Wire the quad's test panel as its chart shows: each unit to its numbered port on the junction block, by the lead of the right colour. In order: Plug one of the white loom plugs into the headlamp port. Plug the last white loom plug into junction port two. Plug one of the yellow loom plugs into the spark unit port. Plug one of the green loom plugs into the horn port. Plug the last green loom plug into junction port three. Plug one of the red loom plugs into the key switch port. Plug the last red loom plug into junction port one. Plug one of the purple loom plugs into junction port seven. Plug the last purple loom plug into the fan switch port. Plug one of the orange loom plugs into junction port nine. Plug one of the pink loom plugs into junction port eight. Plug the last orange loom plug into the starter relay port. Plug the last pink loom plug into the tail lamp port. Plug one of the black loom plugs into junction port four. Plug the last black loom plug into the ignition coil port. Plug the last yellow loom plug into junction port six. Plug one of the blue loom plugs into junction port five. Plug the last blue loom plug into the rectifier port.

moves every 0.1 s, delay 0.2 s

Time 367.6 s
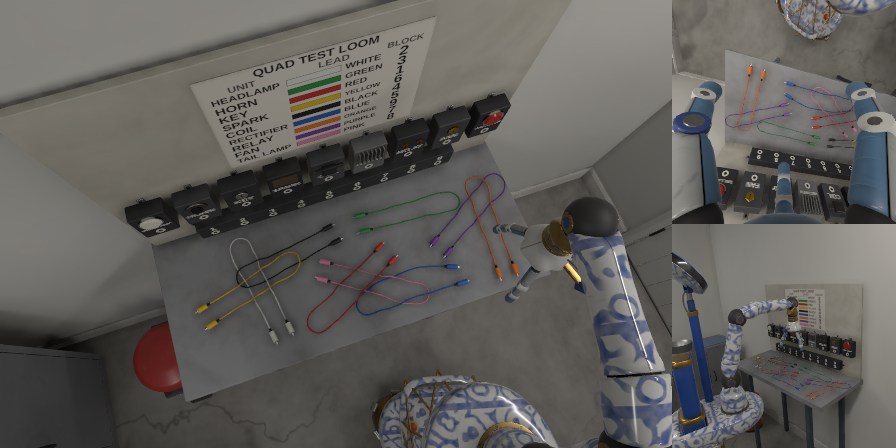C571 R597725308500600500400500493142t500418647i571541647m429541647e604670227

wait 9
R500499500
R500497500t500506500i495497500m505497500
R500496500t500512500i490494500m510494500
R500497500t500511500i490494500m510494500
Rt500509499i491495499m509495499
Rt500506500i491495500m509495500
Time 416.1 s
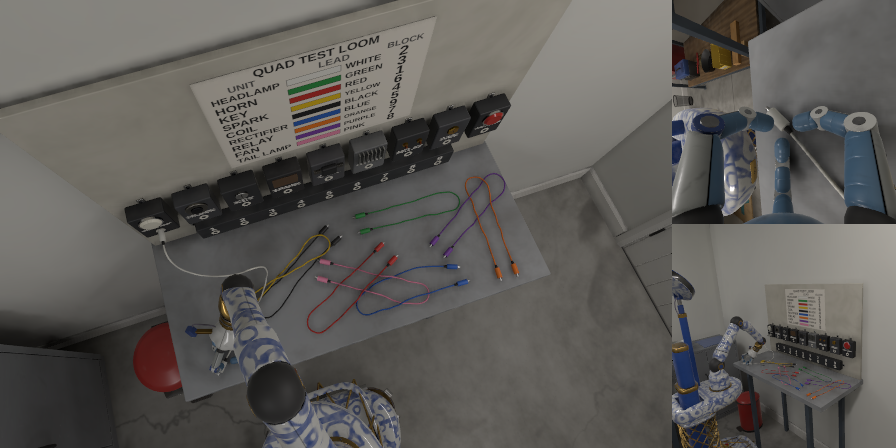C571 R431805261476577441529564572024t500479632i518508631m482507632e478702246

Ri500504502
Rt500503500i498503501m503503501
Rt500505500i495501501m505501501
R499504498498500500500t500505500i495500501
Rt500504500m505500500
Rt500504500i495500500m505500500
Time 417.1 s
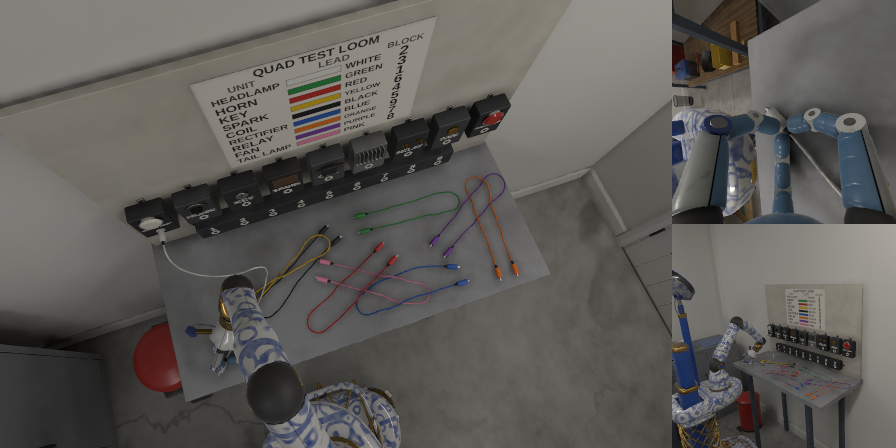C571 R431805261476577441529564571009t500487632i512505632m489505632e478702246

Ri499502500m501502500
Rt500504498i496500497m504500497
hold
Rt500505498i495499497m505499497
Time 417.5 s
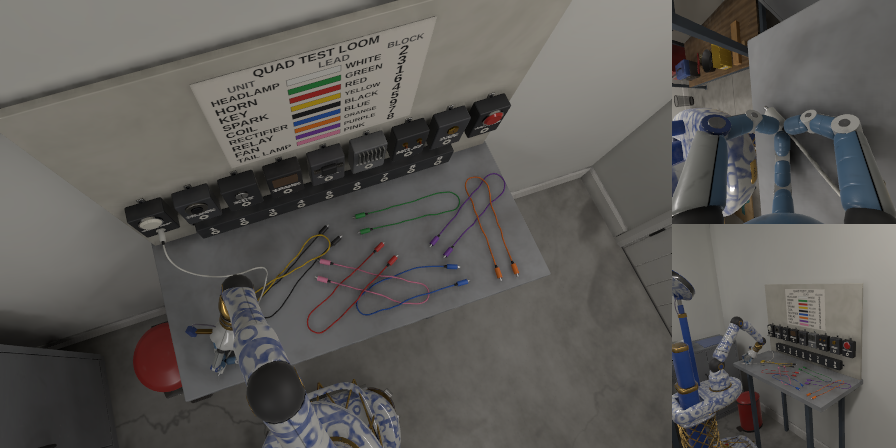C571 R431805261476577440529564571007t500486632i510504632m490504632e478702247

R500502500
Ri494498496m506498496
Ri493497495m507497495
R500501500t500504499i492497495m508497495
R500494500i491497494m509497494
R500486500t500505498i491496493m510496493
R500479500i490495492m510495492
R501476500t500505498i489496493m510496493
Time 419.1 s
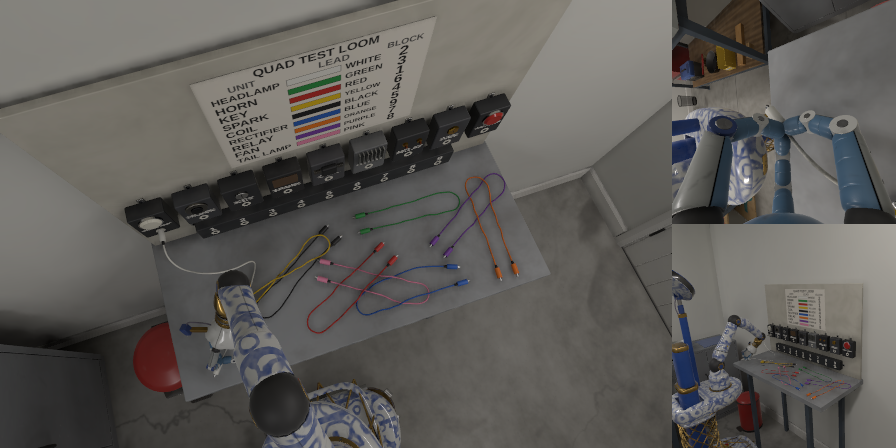C571 R431795261476576440529565571001t500493630i509503633m492503633e480698242

Rt500509494i482492485m518492485
Rt500510493i481491484m519491484
hold
Rt500511492i480491482m520491482
Ri479490481m521490481
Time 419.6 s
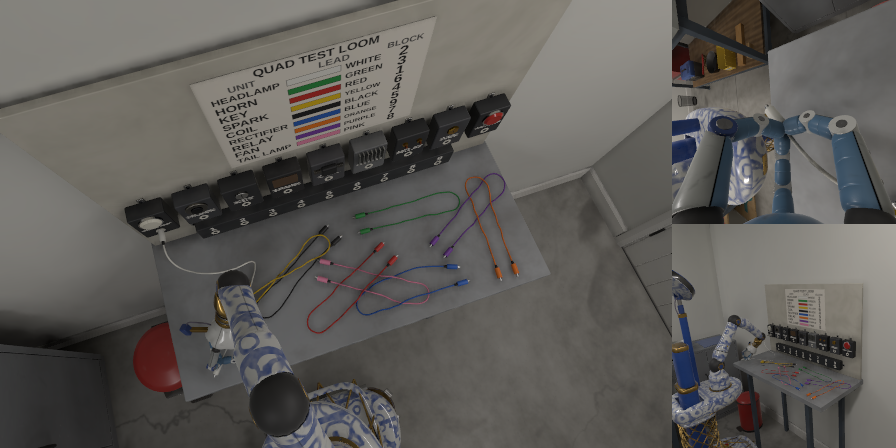C571 R431795261476576440529565571001t500493630i508503633m492503633e480699242

Rt500512491i479490480m521490480
Rt500513491i478490480m522490480
Rt500513490i478489479m522489479
Rt500514490i477489478m523489478
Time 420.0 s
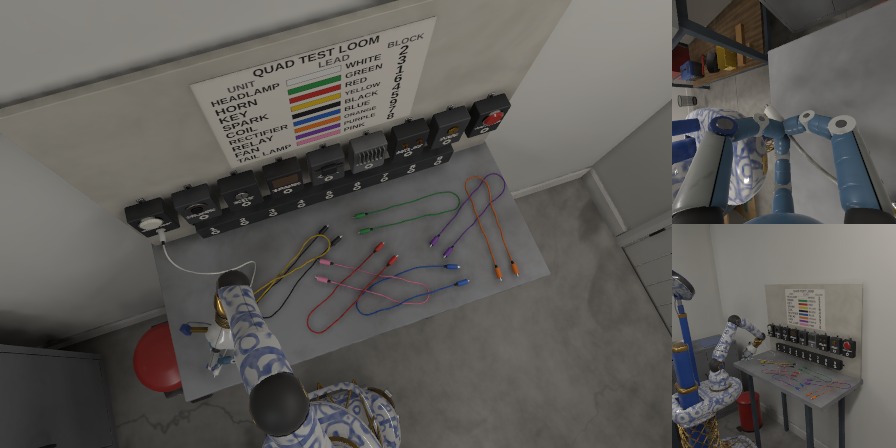C571 R431795261476576440529565571000t500493631i508503633m492503633e480699242

Rt500514489i476488477m524488477
Ri476488476m524488476
Rt500515488i475488475m525487475
Rt500515487
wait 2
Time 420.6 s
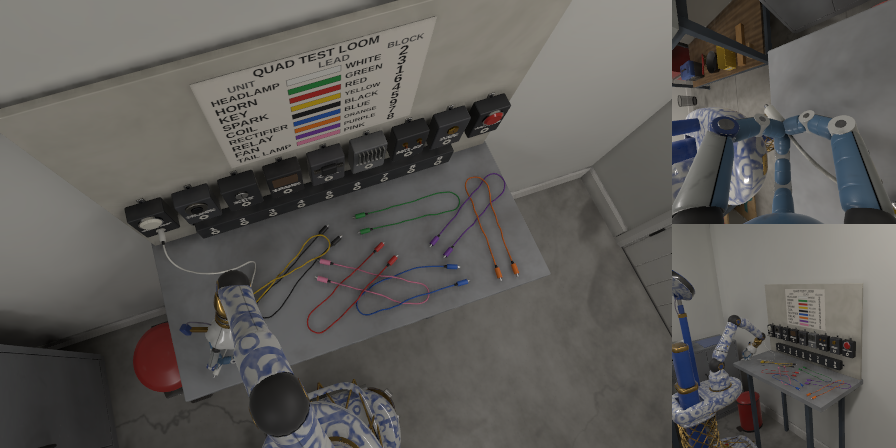C571 R431795261476576440529565571000t500494631i508503634m492503634e480699242

hold
hold
Rt500516487i475488475
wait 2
Rm526488474
Ri474488474
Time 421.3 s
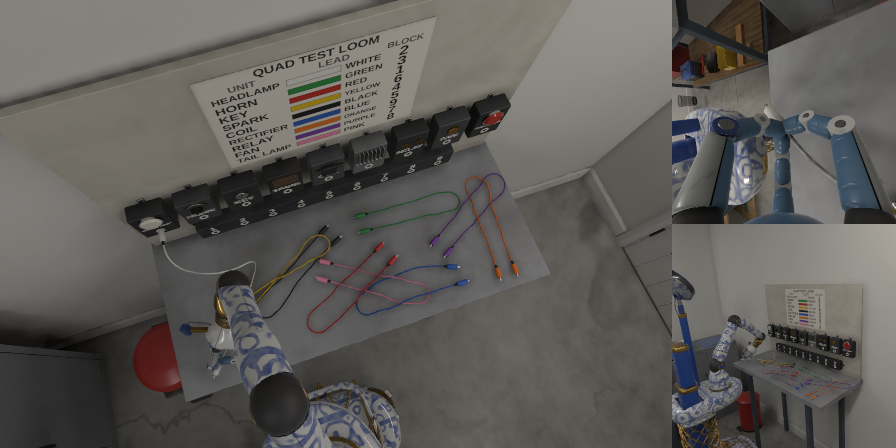C571 R431795261476576440529565571000t500494632i508502634m492502634e480699242

Rt500516486
hold
hold
hold
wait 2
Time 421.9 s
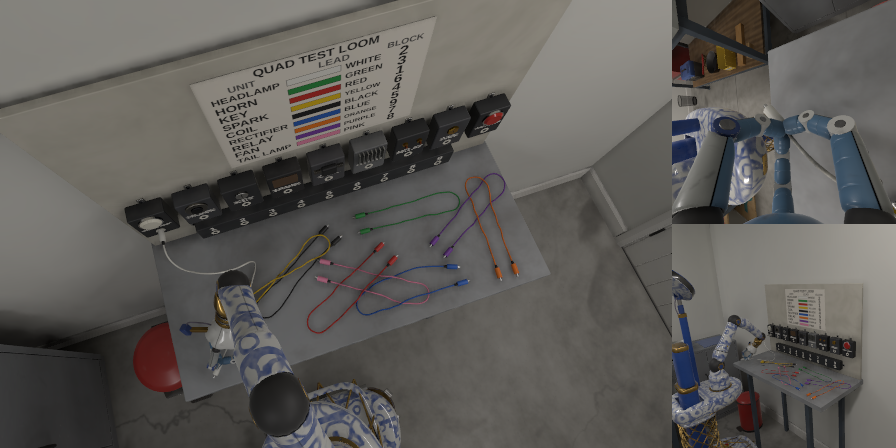C571 R431795261476576440529565571000t500494632i508502634m492502634e480699242

Ri474488474
Rm526488474
hold
hold
Rm526488474
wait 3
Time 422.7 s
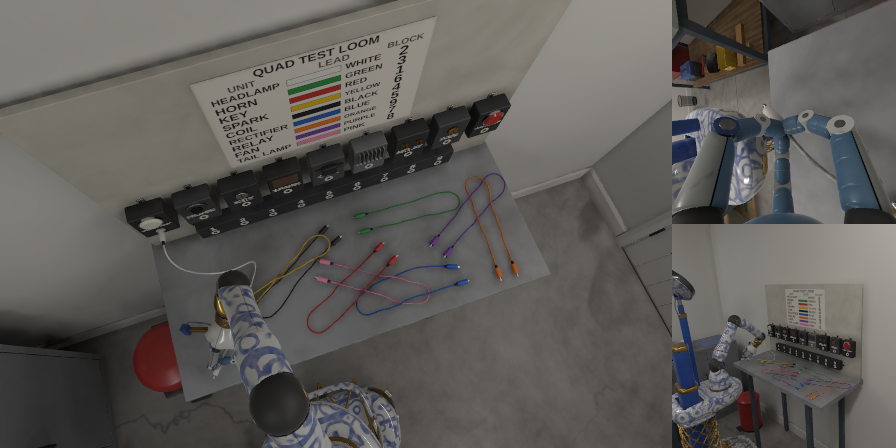C571 R431795261476576440529565571000t500494632i508502633m492502633e480699242

R499492499503495499500
R497484498505489498500
R495479497507485498500
R494478497508483498500
R494477497508483499500
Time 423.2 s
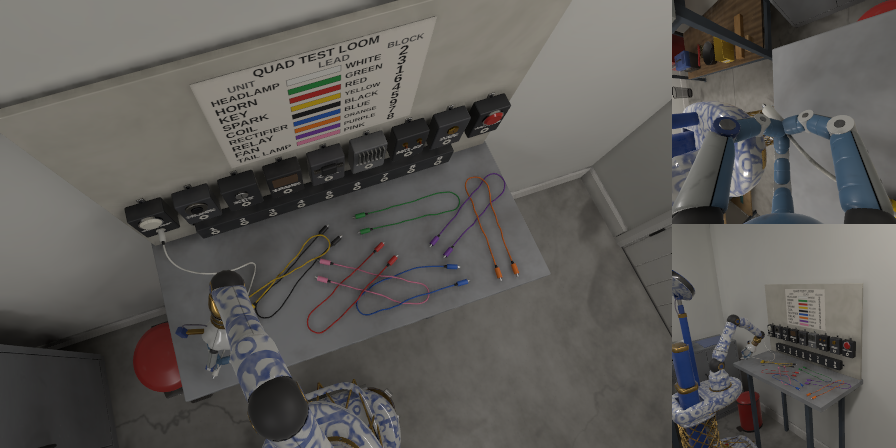C571 R430790260483580442522560577000t500494632i508501633m492502633e479697238

R495476497507483499500
R496477497507482499500
R495478497508482500500
R495478497508483501500
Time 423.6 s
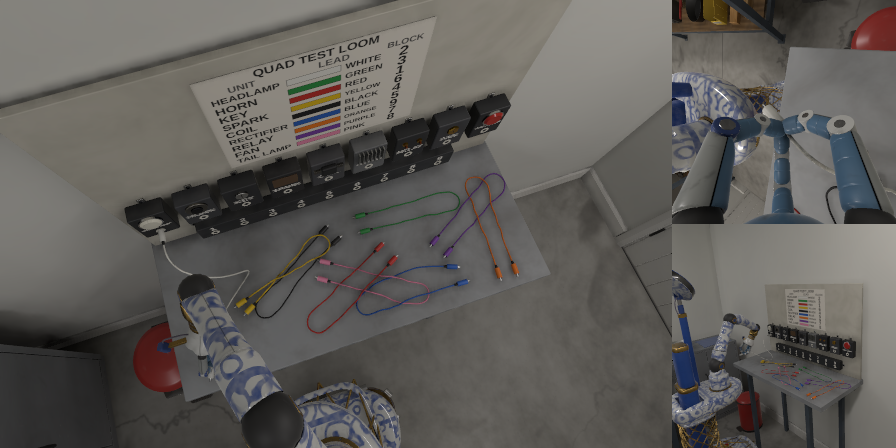C571 R428780259499586450501550586000t500494632i508502633m492502633e478694233

R495479498507483501500
R496480499506482501500
R496480499506482501500
R496481499506483502500
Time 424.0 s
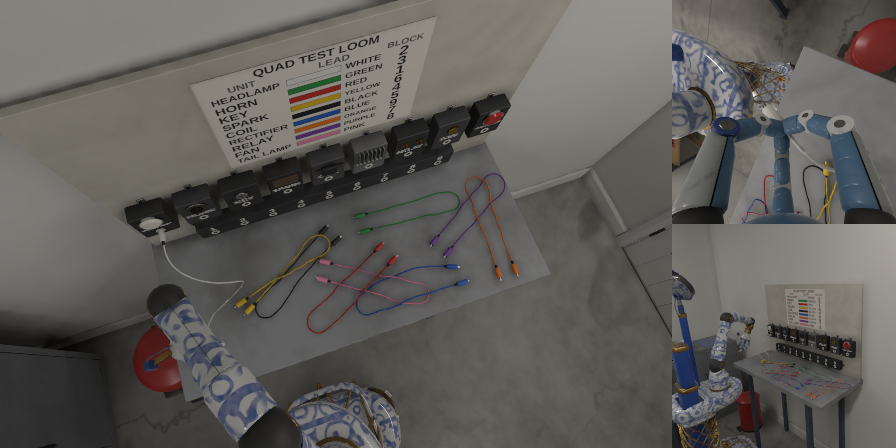C571 R426771259509592461477540589000t500494632i508502634m492502634e477692228

R496483499506482502500
R496484500505482502500
R497485501504482503500
R497486502504482503500
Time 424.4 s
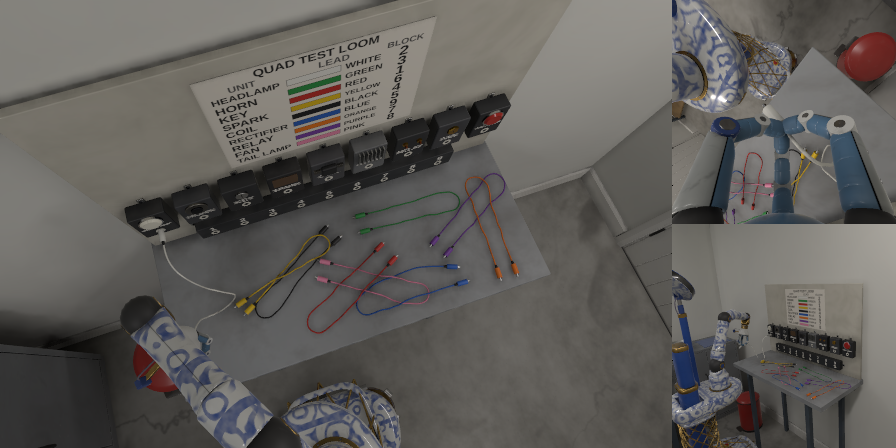C571 R425763259515595474452531582000t500494632i508502634m492502634e478690224

R497488503503482502500
R497491504502481502500
R497493505502481502500
R497494506502481502500
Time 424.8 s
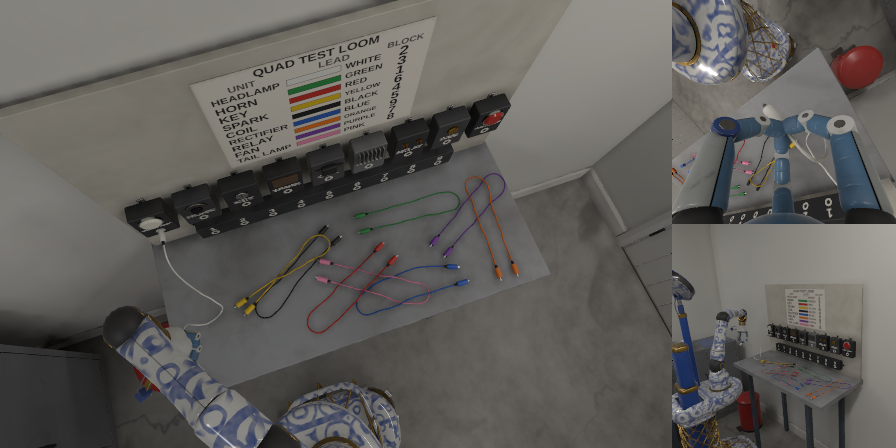C571 R423757260517597483430524567000t500494632i508502634m492502634e478690223

R497497506501482501500
R498500508500482501500
R498503509500481500500i474488474
R498506510500481499500
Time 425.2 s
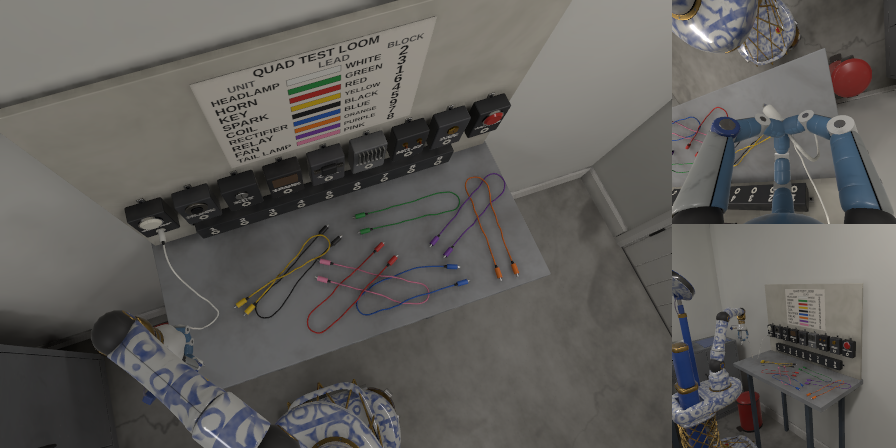C571 R422755263519598490413521545000t500494632i508502634m492502634e478690224

R498508511500481499500
R500510512500481499500
R501512512500482498500
R501513513500482497500
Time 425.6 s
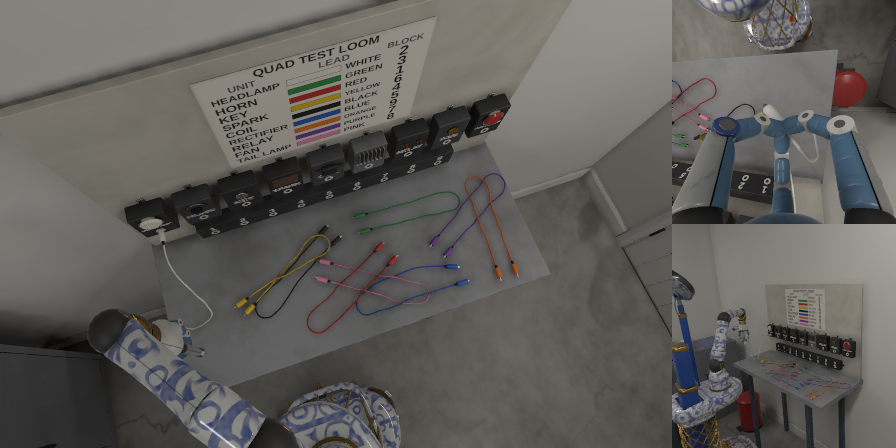C571 R421758268522597496404522517000t500494632i508502634m492502634e476692226

R501514514500481496500
R502513515501481496500
R504512515501482496500
R506510515501482496500
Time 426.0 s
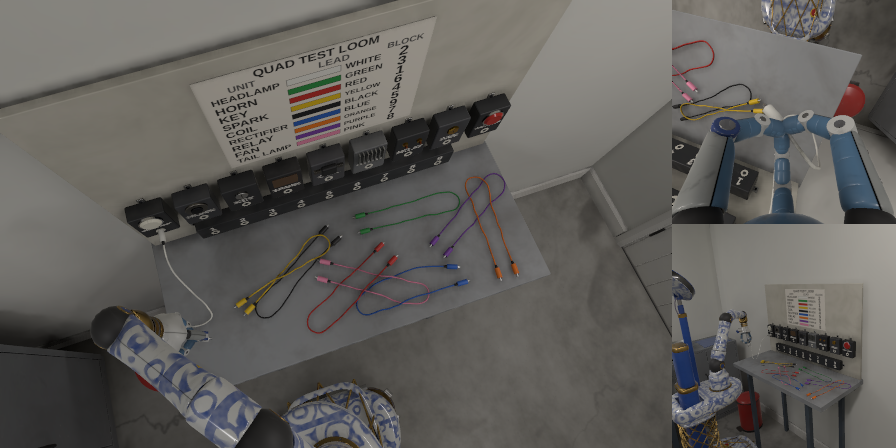C571 R422764274527596503404527490000t500494632i508502634m492502634e473694229

R506508516502482496500
R507506516502482496500
R509505516502482495500
R511503516503482495500
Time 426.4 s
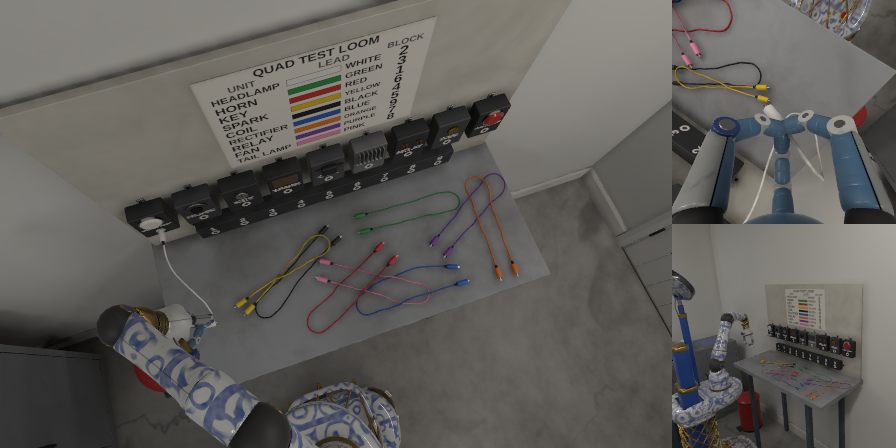C571 R424769281531594512413533465000t500494632i508502634m492502634e473695231

R512501517503481496500
R512500517504482496500
R513500517504482496500
R513500517504482496500
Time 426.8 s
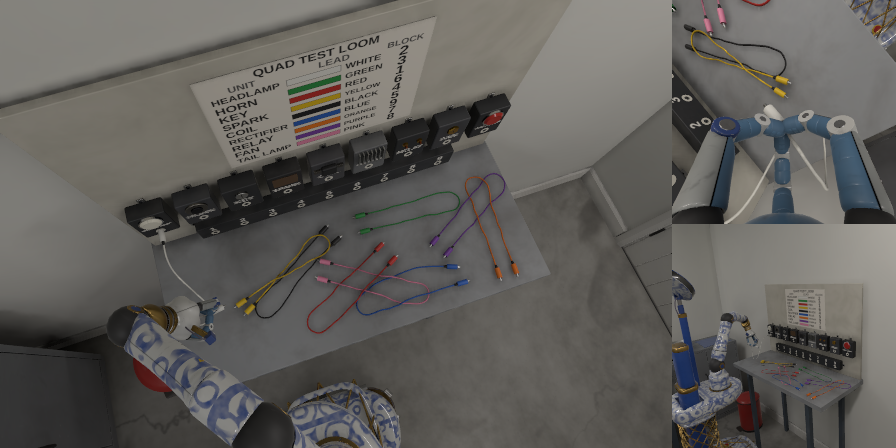C571 R429770289532591525428540443000t500494632i508502634m492502634e476693230

R514500517505482496500
R513502517505482497500
R513503517505482497500
R513504517505482497500
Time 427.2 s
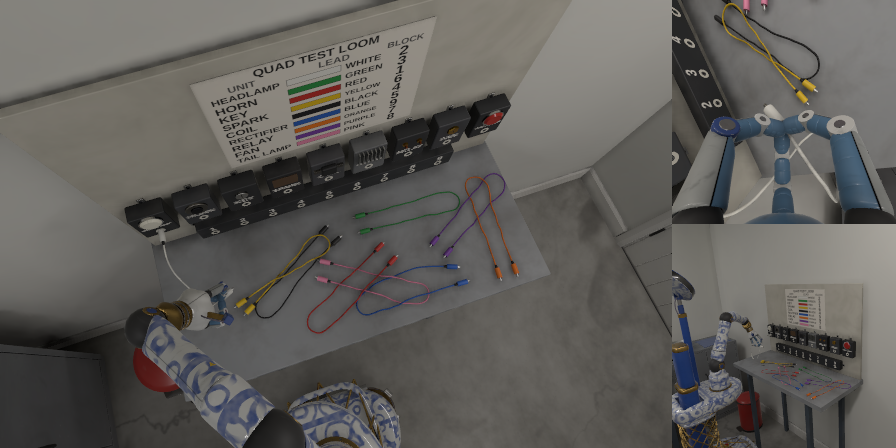C571 R435770297528587539449549429000t500494632i508502634m492502634e481691227

R513506517505482498500
R512507518506482498500t500517485
R512510518506482499500
R511512518507482499500
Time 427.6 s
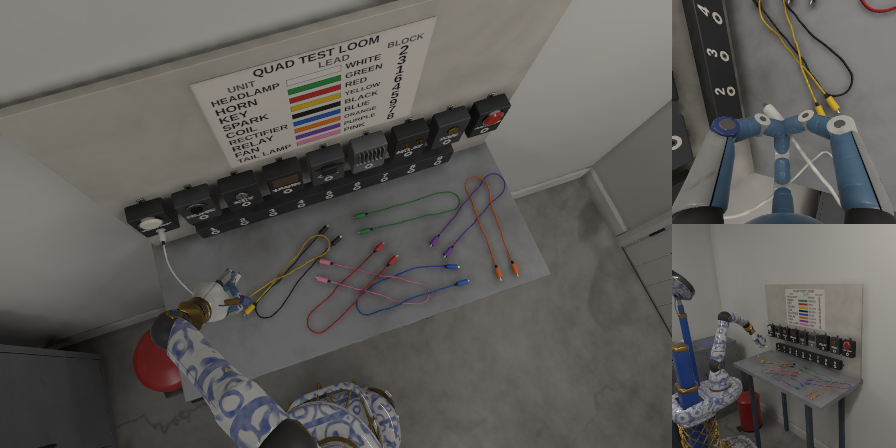C571 R440773306519583552472556422000t500494632i508502634m492502634e486688224

R510513518507482499500
R509515518507483500500
R509516519507483501500
R509517519507482501500
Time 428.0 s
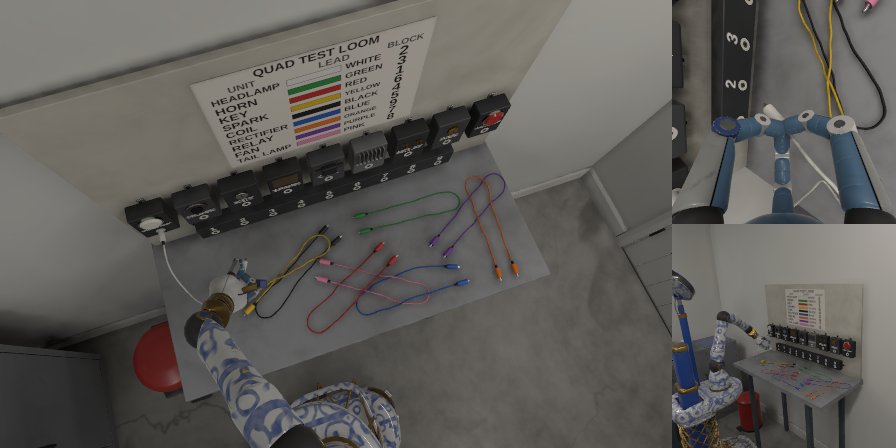C571 R444778314505577564495564423000t500494633i508502634m492502634e489687223

R508518520507482501500
R506519522506484501500
R503518524505486502500
R498513526503491502500
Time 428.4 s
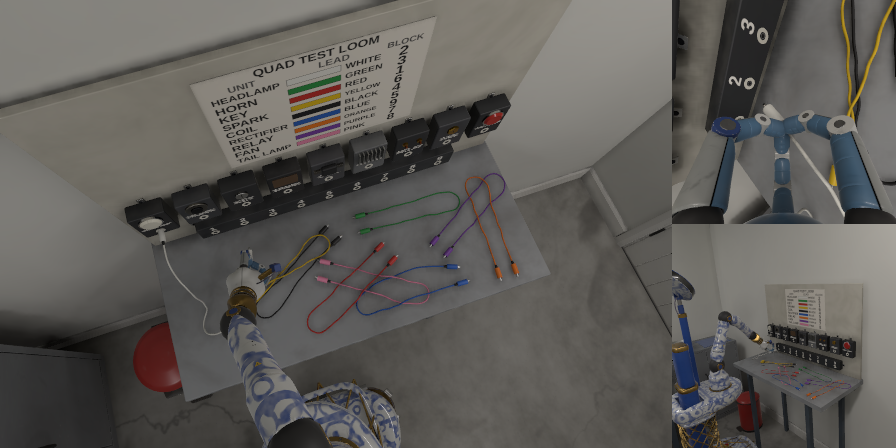C571 R447786323487570570514571431000t500494633i508502634m492502634e489689228

R494508527501496501500
R494504519
R496501510501500501500
hold
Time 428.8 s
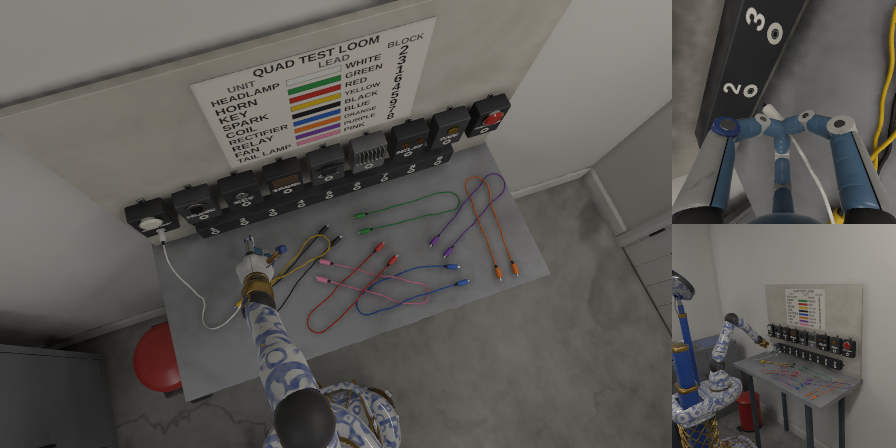C571 R446791334478568570521573435000t500494633i508502634m492502634e490694238

hold
hold
hold
R499498504
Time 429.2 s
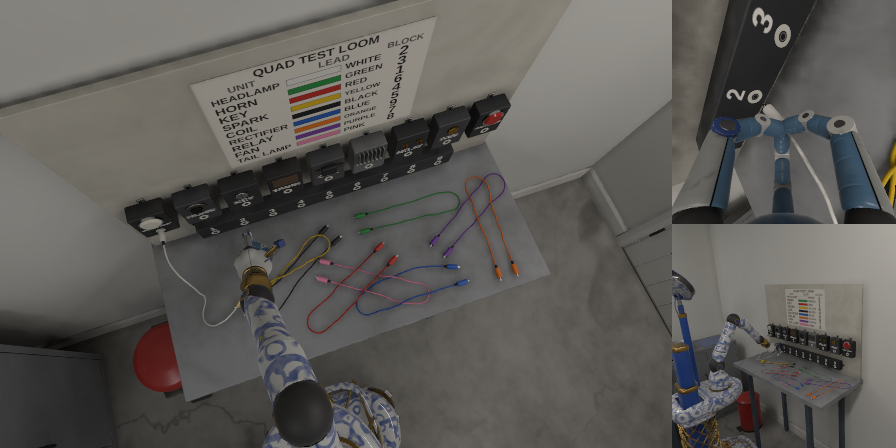C571 R445791335478568570520574436000t500494633i508502634m492502634e490694239

R498497507499499500500
R497497508498499499500
R497497507
R496498506
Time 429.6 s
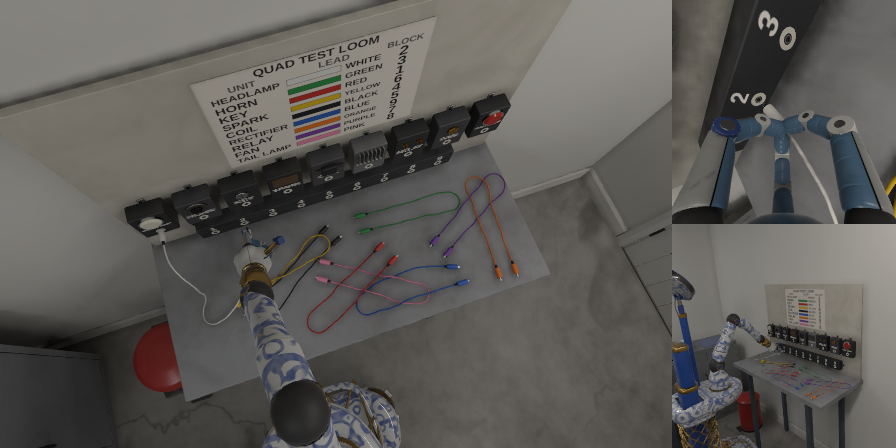C571 R444791338477569569521573435000t500494633i508502634m492502634e487695239

R497500505
R497501503
R498501503
R499500503
